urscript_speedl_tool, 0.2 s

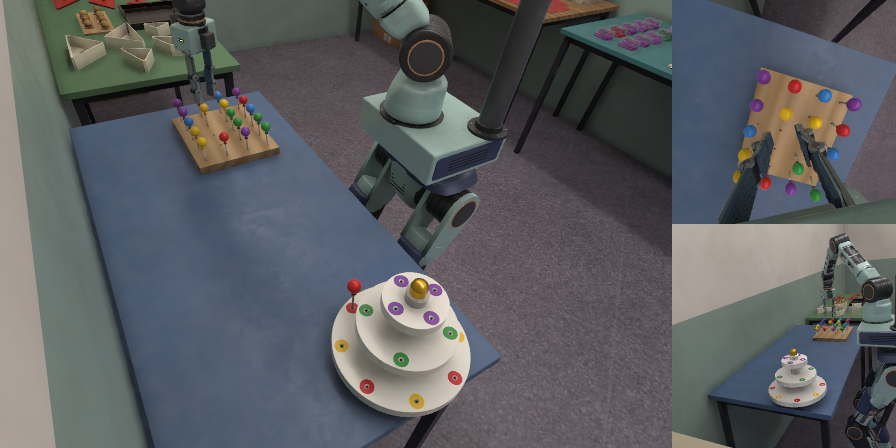R -324 557 1056, 0 100 0, 46 0 89, 40. Base. Camera 701, 5 70 71, 100 -7 0

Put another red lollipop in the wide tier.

speedl(in_tool([0.192, 0.105, 0.019, 0.00, 0.00, 0.00]), a=5)
rq_move(181)
set_base([0.000, 0.000, 0.00])
